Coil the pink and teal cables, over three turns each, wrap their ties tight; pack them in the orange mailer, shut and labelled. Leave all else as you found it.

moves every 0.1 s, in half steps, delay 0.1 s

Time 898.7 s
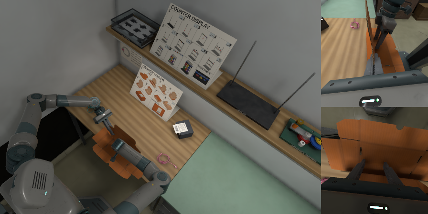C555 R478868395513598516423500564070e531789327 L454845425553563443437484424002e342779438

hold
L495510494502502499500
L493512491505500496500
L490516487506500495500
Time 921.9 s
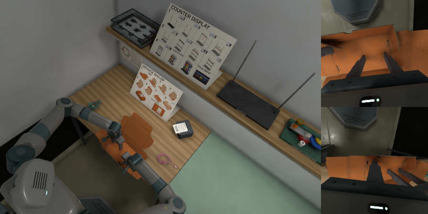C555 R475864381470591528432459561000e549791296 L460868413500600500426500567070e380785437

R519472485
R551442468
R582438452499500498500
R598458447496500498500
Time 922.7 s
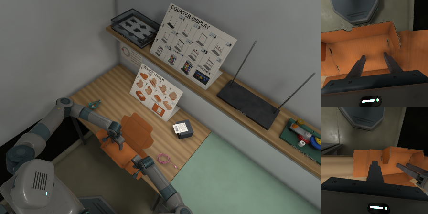C555 R497858373473593525431463563000e556783284 L460868413500600500426500567070e380786437

R619524542504500505500e505490491
R611522558509502508500
R591530578
R563538593505500504500
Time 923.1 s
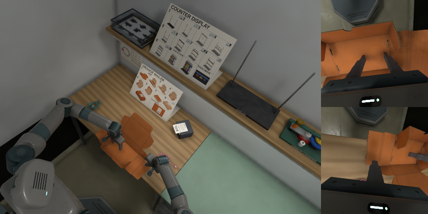C555 R518863380470592527432460562000e557782281 L460868413500600500426500567070e380785437

R505532595
R454514581
R431488538
R429472494e502490506 L499516498
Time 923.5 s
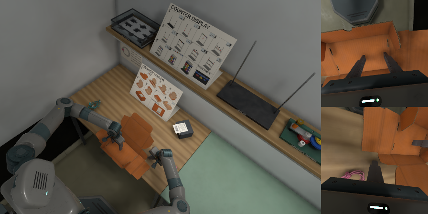C555 R519867394469591527433458561000e553786293 L460868413500600500426500567070e380785437

R439464467e513482485
R433464466
R425470482
R421478503
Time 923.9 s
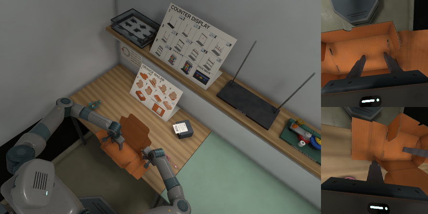C555 R507862391470591528433459561000e554784293 L460868413500600500426500567070e380786437

R422492523
R430506540
R445520553
R460528559
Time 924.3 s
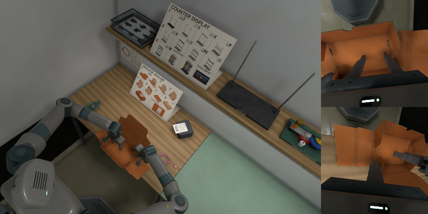C555 R495861395470591528433459561000e551785299 L460868413500600500426500567070e380786437

R479524544
R493510521
R516476488e514480489
R537446463
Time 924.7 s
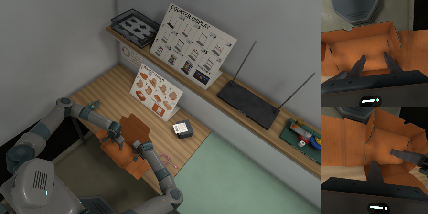C555 R491864401469591527433459561000e546788307 L460868413500600500426500567070e380786437

R557436443
R564448432
R548470448
hold
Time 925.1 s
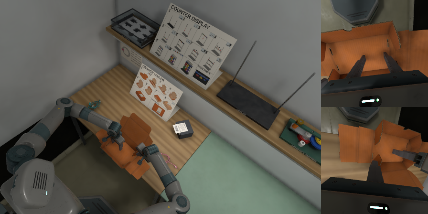C555 R500855392470591528433458561000e553782297 L460868413500600500426500567070e380786437

R507496492
hold
L497518500
hold
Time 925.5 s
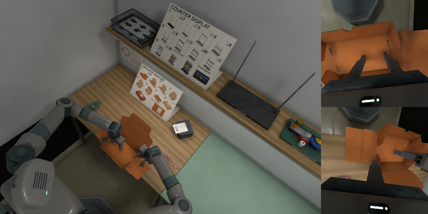C555 R502854390469591528433458561000e555781293 L460868413500600500426500567070e380786437

hold
R492500453505500506500
R487500406510500513500
R487504366515500516500e532512346
